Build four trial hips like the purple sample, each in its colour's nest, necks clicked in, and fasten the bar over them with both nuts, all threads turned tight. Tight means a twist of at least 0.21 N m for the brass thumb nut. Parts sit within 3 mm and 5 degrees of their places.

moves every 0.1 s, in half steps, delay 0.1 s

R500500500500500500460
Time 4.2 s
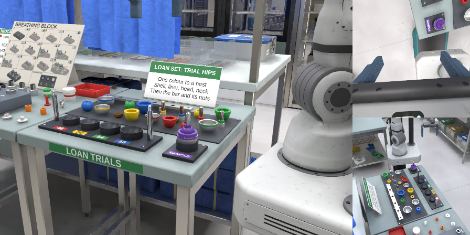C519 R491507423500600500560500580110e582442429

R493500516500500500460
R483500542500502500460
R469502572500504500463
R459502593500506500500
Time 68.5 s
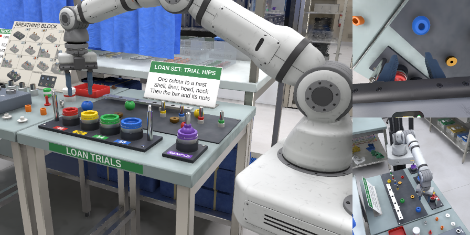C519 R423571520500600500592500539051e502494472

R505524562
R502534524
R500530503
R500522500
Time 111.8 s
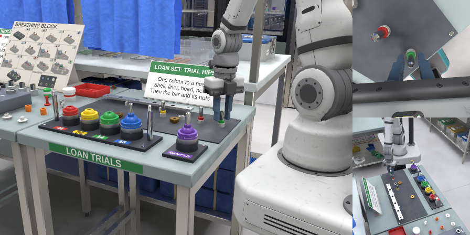C519 R534584497500600500592500539022e561447456

hold
R500500500
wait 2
R500480500
R493458499
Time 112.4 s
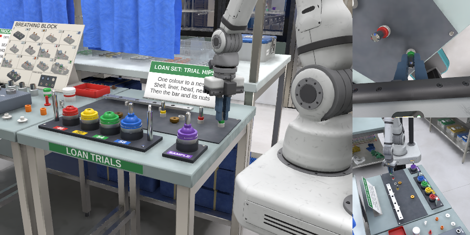C519 R534584497500600500592500539011e561447456

R471438493
R444432486
R417442480
R402458477
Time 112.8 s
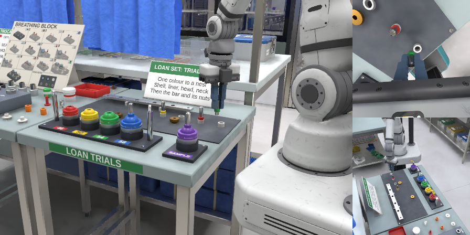C519 R529573496500600500592500539011e565445447

R392474476
R387484474
R386492473
R386498473
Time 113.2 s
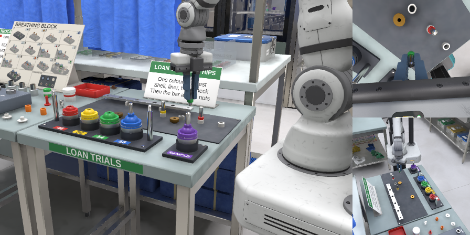C519 R507566491501600500592499539011e559445446

R387500474
R387502474
R387502474
R389502473
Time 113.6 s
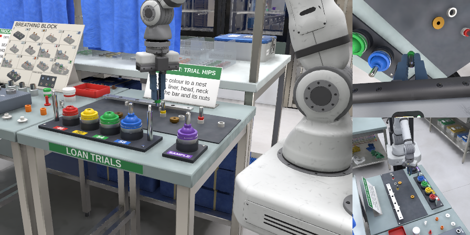C519 R484565486501600500592499539011e546449449

R393502474
R402502477
R423502483
R446502488
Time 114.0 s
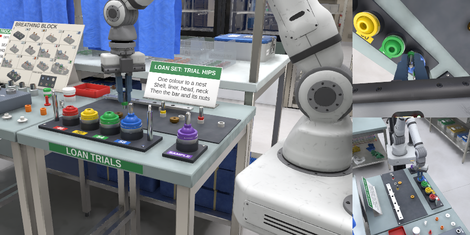C519 R462565480501600500592499539011e532456450

R471504493
R486504495
R496504499
hold
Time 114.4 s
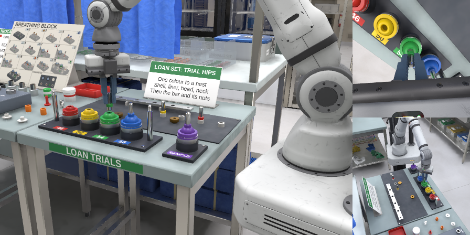C519 R454566478500600500592500539011e527459450

hold
hold
R500506500
R500514500
R501518499
